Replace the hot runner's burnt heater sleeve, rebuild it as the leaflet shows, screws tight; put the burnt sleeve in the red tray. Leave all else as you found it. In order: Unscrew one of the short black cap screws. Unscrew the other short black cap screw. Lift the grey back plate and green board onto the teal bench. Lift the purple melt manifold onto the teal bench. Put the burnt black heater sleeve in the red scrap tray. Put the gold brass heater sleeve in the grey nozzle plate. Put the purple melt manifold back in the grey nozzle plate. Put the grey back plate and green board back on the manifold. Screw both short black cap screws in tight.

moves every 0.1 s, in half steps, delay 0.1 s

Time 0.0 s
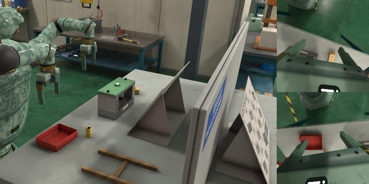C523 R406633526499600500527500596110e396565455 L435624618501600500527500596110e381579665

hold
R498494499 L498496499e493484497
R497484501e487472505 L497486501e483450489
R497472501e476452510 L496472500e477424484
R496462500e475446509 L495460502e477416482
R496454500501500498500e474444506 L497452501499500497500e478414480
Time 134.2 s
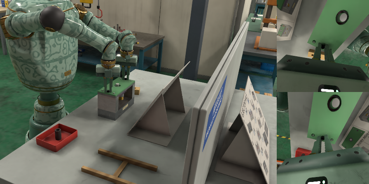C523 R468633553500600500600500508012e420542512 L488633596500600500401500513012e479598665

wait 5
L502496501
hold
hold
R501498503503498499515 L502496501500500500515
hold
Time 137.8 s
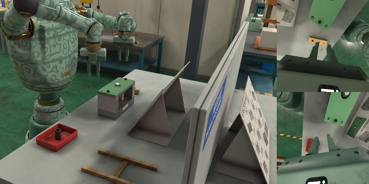C523 R452612546500600500600500507027e401528502 L483612613500600500401500513027e485577682

hold
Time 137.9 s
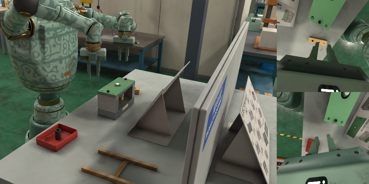C523 R452612546500600500600500507027e401528502 L483612613500600500401500513027e485577682

done
